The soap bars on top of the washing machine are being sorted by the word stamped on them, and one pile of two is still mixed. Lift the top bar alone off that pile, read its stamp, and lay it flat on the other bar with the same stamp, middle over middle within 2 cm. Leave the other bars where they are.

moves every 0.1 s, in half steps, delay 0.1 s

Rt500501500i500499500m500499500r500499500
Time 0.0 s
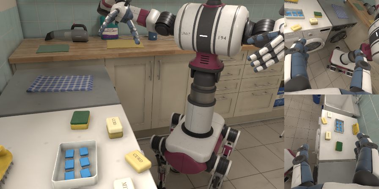C525 R479542476499565424411464471126t500425645i523574647m500574647r477574647e451526591 L590544430427557537527474593126t500576645i523426647m500426647r477426647e699523451

R498506494502500498500t500509500i500491500m500491500r500491500
R498518486506502496500t500512500i500488500m500488500r500488500
R494536474510502494500t500511500i500489500m500489500r500489500
R492552460514504494500t500509499i500490499m500490499r500490499
R490568448516504492500t500507499i500489499m500489499r500489499
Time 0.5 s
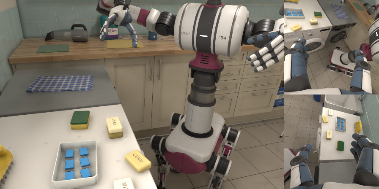C525 R478549471500570429410470470105t500437646i523560647m500560647r477560647e450523585 L590544430427557537527474593126t500576645i523426647m500426647r477426647e699523451

R490578440516504492500t500506500i500489500m500489500r500489500
R488586438516504490500t500506500i500495500m500495500r500495500
R488588438516504490500t500507500i500494500m500494500r500494500
R490588438516506490500t500508500
R492588438516506492500t500501500i500498500m500498500r500498500
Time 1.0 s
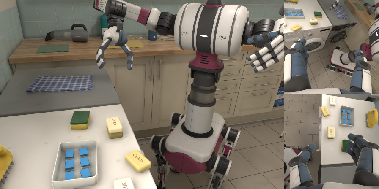C525 R475571455505580441406483469085t500446645i523548646m500548646r477548646e450518565 L590544430427557537527474593126t500576645i523426647m500426647r477426647e699523451

R494588438516504492500t500514500i500491500m500491500r500491500
R496588442516504490500t500503499i500499500m500499500r500499500
R498582448516504490500t500504499
R500572456514506492500
R502554466512504492500
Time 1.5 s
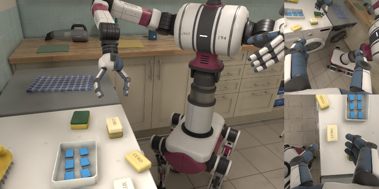C525 R474593441510588453404496471077t500452645i523546646m500546646r477546646e452521543 L590544429427557537527474593126t500576645i523426647m500426647r477426647e699523451

R502536478510504494500
R502520490506502496500
R502508496
hold
hold
R500502500i500499500m500499500r500499500
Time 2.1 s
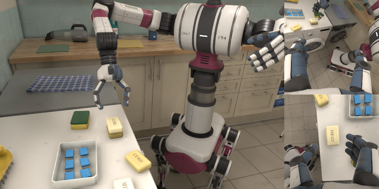C525 R475599438512590457404500473077t500452645i523546646m500546646r477546646e453523537 L590544429427557537527474593126t500576645i523426647m500426647r477426647e699523451

R500510496t500504500i500495500m500495500r500495500
R500518492
R500530486502500502500t500504500i500495500m500495500r500495500
R502540480t500505500i500496500m500496500r500496500
R504544478t500500501i500499500m500499500r500499500
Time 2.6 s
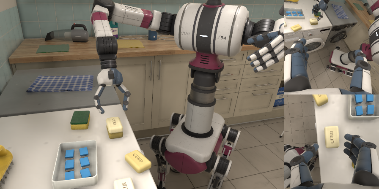C525 R475606434512590458404500473067t500456645i523541646m500541646r477541646e454526533 L590544429427557537527474593126t500576645i523426647m500426647r477426647e699523451

R504542480t500504500i500498500m500498500r500498500
R504538482
R504532484t500504500i500498500m500498500r500498500
R504524488i500497500m500497500r500497500
R502514494t500505500i500495500m500495500r500495500
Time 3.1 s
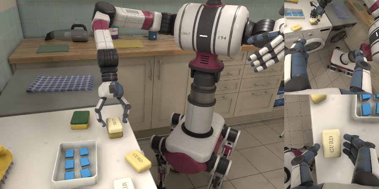C525 R476614430512590458404500473061t500460645i523538646m500538646r477538646e456531527 L590544429427557537527474593126t500576645i523426647m500426647r477426647e699523451

R502506498t500505500i500495500m500495500r500495500
Rt500505500i500495500m500495500r500495500
Rt500505500i500495500m500495500r500495500
Rt500505500i500495500m500495500r500495500
R500500500t500501500i500495500m500495500r500495500
Rt500503500i500499500m500499500r500499500
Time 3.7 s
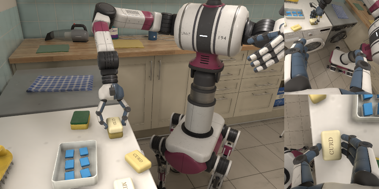C525 R476615430512590458404500473050t500465645i523532647m500532647r477532646e456531526 L590544429427557537527474593126t500576645i523426647m500426647r477426647e699523451

Rt500509498i500497499m500497499r500497499
Rt500514497i500495499m500495499r500495499
Rt500515497m500494499
Ri500493499m500493499r500493499
hold
R500494500
R500484500
R500468500
R500452500
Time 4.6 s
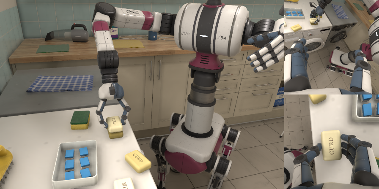C525 R476612430511590458404500473049t500466645i523532646m500532646r477532646e456530527 L590544429427557537527474593126t500576645i523426647m500426647r477426647e699523451

R500448500
R500456500
R500472500
R500486500
hold
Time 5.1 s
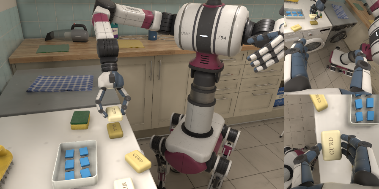C525 R476602430512590458404500473048t500466645i523532646m500532646r477532646e456526529 L590544429427557537527474593126t500576645i523426647m500426647r477426647e699523451

hold
hold
R506500488500496500500
R514500472500492500500
R526498452500488500500
